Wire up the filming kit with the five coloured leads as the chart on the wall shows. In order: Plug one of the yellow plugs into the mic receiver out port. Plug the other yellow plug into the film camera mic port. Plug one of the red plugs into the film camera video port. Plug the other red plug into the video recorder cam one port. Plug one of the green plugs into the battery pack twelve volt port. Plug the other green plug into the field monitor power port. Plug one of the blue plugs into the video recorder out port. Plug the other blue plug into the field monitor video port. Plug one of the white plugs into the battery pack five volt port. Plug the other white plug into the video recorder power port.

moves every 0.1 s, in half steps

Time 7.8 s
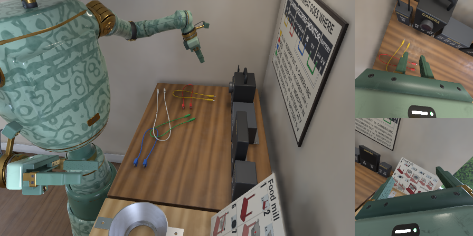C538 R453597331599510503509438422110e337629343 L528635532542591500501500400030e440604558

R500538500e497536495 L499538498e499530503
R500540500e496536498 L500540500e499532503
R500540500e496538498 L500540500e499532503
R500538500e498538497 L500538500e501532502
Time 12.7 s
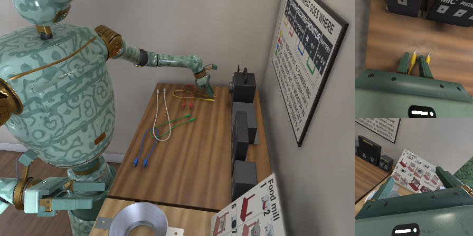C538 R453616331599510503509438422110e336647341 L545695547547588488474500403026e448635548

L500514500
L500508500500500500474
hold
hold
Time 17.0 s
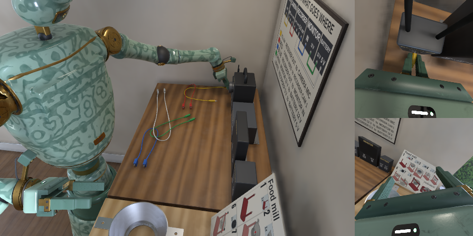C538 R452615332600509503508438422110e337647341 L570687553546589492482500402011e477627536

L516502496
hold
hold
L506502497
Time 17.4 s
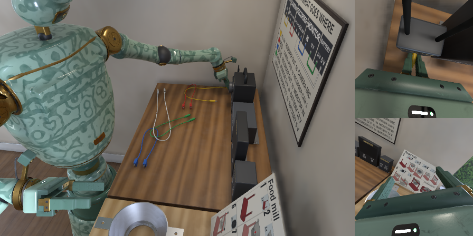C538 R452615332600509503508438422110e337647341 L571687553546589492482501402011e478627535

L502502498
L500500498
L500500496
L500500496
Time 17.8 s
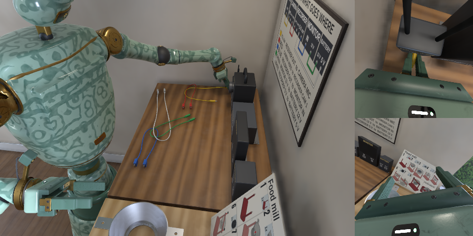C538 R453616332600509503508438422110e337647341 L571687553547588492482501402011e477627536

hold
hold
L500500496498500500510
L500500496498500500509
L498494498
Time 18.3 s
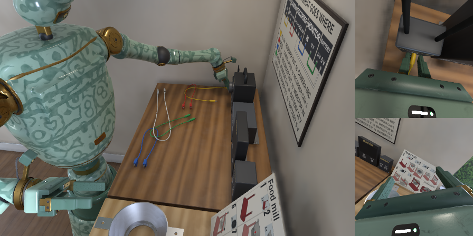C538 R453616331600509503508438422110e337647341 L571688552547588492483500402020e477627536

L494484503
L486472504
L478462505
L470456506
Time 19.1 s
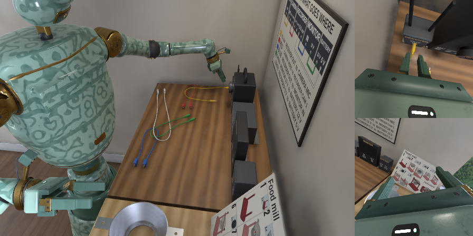C538 R453616332600509503508438422110e337647341 L561675554547588492483500402020e464623549

hold
hold
hold
L482490498500498500500
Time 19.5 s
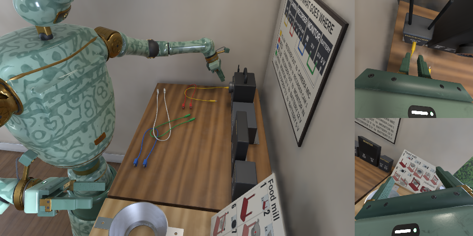C538 R453616331600509503508438422110e337647341 L560674554547588492482500402020e463623549

L465480490500498498504
L453484465500496496500
L450496442499494494500
L455518427499492492500
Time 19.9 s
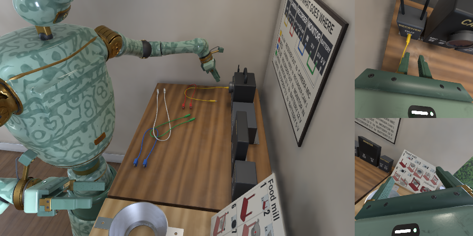C538 R453616332600509503508438422110e337647341 L552672547550587493485501401024e452626553

L462540424499492492500
L475558443497494494500
L488562469498496496500
L494552485
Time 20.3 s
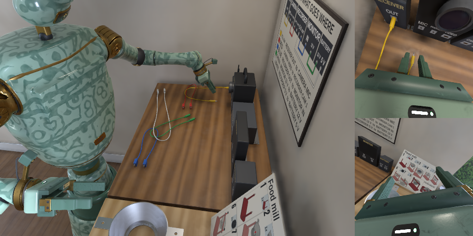C538 R453616331600509503508438422110e337647341 L546683535554584495490500400024e445635550

L497532494
L498516500
L498506500
hold
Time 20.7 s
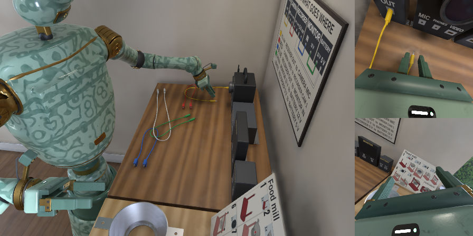C538 R453616332600509503508438422110e337647341 L546687535554584495490500400024e444637548

hold
L500500500
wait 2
L500510502500502500500
L500524502e499514488
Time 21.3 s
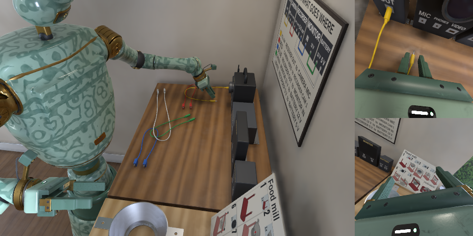C538 R453616331600509503508438422110e337647341 L546689535554584494489500401024e444637548

L502530500
L502532500
L500528500
L498522500
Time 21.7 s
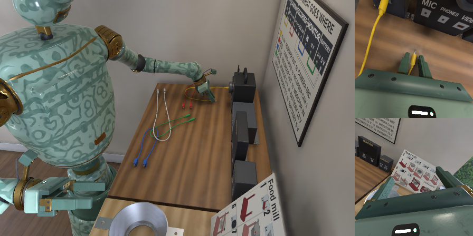C538 R453616331600509503508438422110e337647341 L546696535554584494489500401024e445640545

L498514500
L500508500500500500476
hold
hold
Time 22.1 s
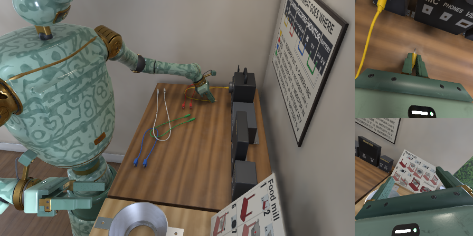C538 R453616332600509503508438422110e337647341 L546697535554584494489500401011e445641545

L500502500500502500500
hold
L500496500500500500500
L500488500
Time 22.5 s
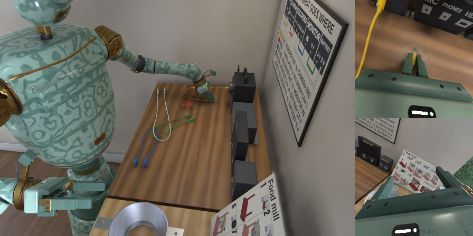C538 R453616332600509503508438422110e337647341 L546697535554584494488500401011e444641545

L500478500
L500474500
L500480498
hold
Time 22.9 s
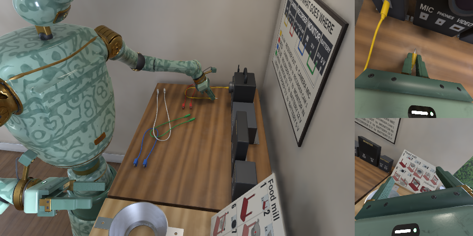C538 R453616331600509503508438422110e337647341 L546692535554584494489500401012e444639546

L500498500
hold
hold
hold
L500480500
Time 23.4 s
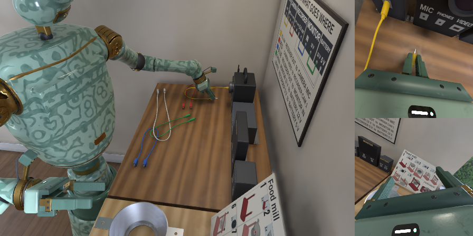C538 R453616331600509503508438422110e337647341 L546692535554584494489500401011e444639546

L502460498500502500500
L511450495501506506500
L525456491501510510500
L539486489501508510500
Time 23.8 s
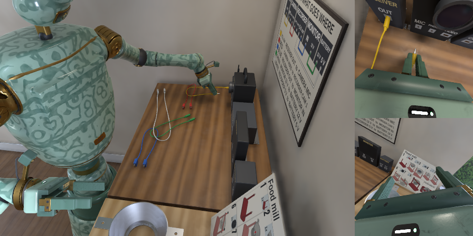C538 R453616332600509503508438422110e337647341 L548683534551586493485501401011e449633549

L545518490501506506500
L535524494
L522516495
L510510497500500500500
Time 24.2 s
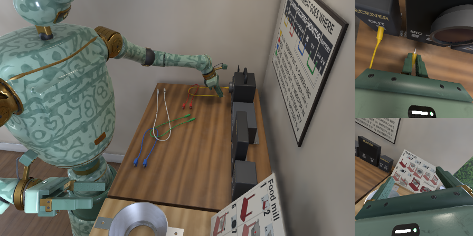C538 R453616332600509503508438422110e337647341 L556687532548587492482501402011e458633546

L504504498
L502500500
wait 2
L500500500
hold
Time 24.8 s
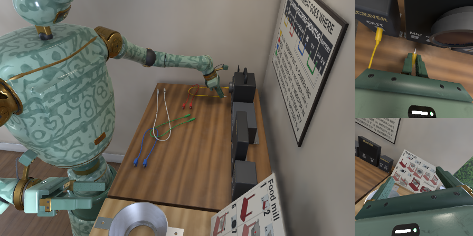C538 R453616331600509503508438422110e337647341 L557688532548587492482501402011e459633545

hold
hold
L510498503500500504500
L523496505501500508500
L525496505499500508500
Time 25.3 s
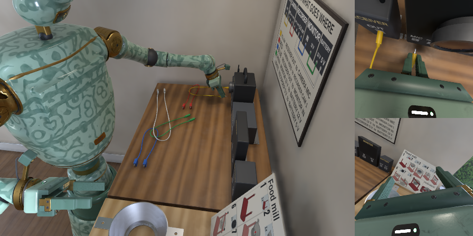C538 R453616332600509503508438422110e337647341 L559687532545589492482500402011e463632544

L519498504499500506500
L512496501
L510498499
L508500499
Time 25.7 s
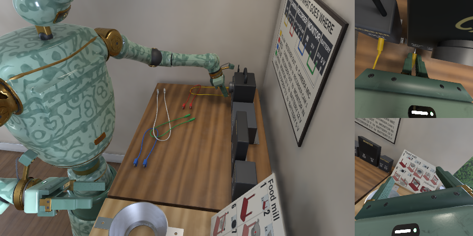C538 R453616332600509503508438422110e337647341 L563687533543590491482499402011e467631541

L506500499
L506498499
L508498497
L512498497
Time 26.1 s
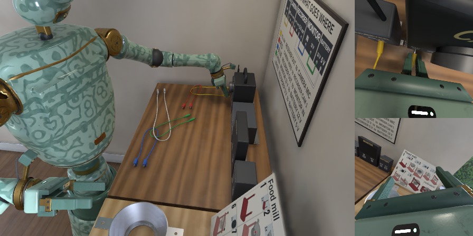C538 R453616332600509503508438422110e337647341 L564687533543590492482499402011e468632540

L520500496
L524502495
L526502495
L524500495
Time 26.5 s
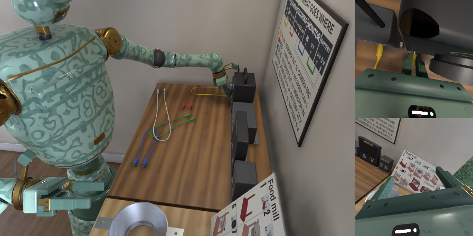C538 R452615332600509503508438422110e337647341 L566687532541591492482500402011e472631537

hold
L520500496499498494500
hold
hold
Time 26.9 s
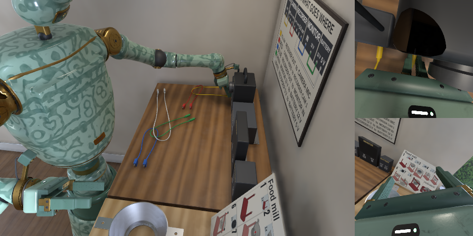C538 R452615332600509503508438422110e337647341 L567687532541591493482500402011e473631536

L508500497
L502500498
L500500498
L500500498
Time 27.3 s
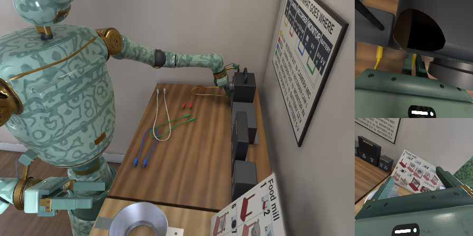C538 R453616332600509503508438422110e337647341 L567687532542590493482500402011e472631538

hold
hold
L500500498498502500510
L502498498500502500509
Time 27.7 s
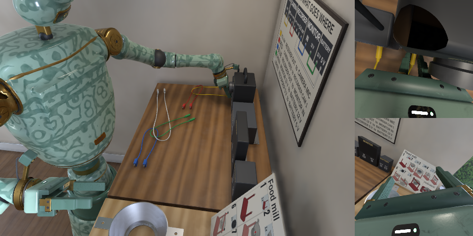C538 R453616331600509503508438422110e337647341 L567687532542590492482500402020e472631538

L498492498500500500500
L494482501
L488472503
L482462504
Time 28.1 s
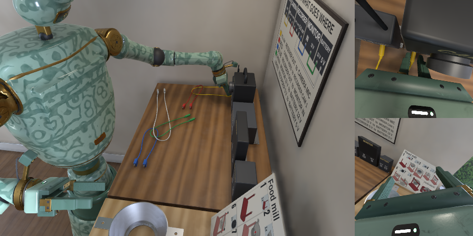C538 R453616331600509503508438422110e337647341 L565683532543590492482500402020e470630540

L474456505
L467456506e470484532
L466466506e469488528
L470476506500500500500
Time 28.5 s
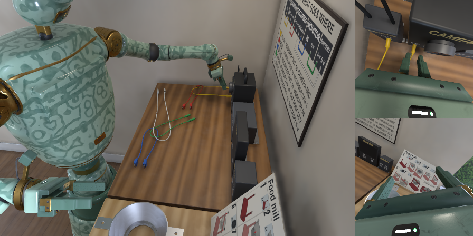C538 R453616332600509503508438422110e337647341 L559675534543590492482500402020e464627547

L482486502
hold
hold
hold
hold
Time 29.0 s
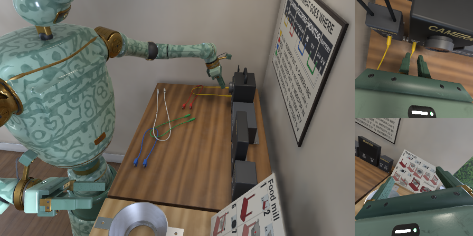C538 R453616331600509503508438422110e337647341 L557674534543590492482500402020e462626548

L478492503502510498500
L458484503506520497500
L439484499511534495500
L429488497515548490504
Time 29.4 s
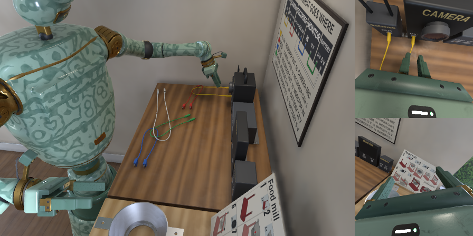C538 R453616332600509503508438422110e337647341 L550671534544589490468505405020e454626552

L425492495515558488500
L430496490515560488504
L436502486514562484500
L441504483512562482500
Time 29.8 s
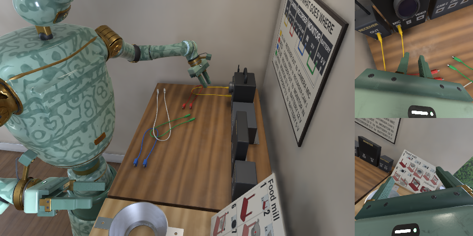C538 R453616332600509503508438422110e337647341 L534670532546586479432519429025e438631553

L445506483510562483500
L449508480508564481503
L455510477505564479500e462524483
L457514477502562480500e472524481
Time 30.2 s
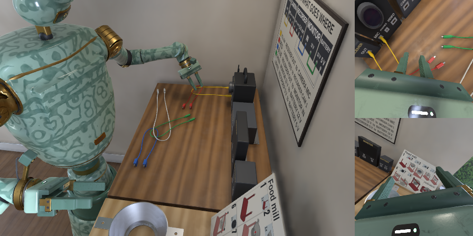C538 R453615332600509503508438422110e337647341 L523672527545581462411534469028e427636551

L459522479500562480500e480522482
L461530481498560480500e488520483
L468540482496554482500e498520482
L474548487496544486500e504520481
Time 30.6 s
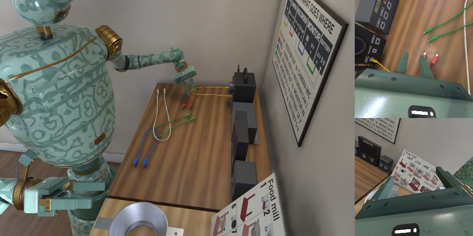C538 R453615332600509503508438422110e337647341 L515678523535574443412547508028e424641547

L485544494497524492500
L494532497500508498500
L496518499
L498508500
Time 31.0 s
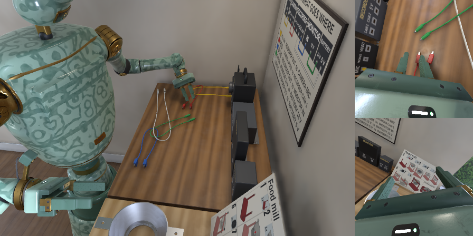C538 R453616331600509503508438422110e336647342 L513685522531573438415550517028e424644544

L500504502
hold
L500500500
hold
hold
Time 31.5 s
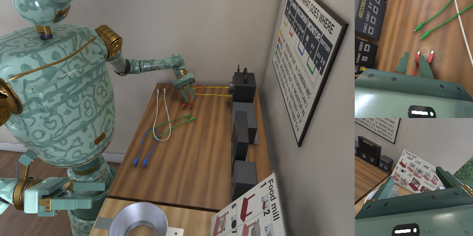C538 R453616331600509503508438422110e336647342 L513686522531573439415550517028e425644544

L498512498500500500494
L496526497
L496528497
L496524499
